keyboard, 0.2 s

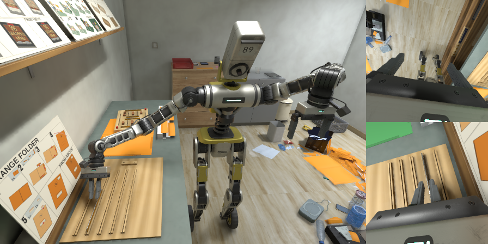R -368 687 591, 4 77 -64, -100 0 -5, 15. L 455 377 609, 0 100 0, -100 0 -9, 110. Base. Camera 1603, 1 48 88, 100 -2 0

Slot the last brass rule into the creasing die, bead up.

R> f6 s6
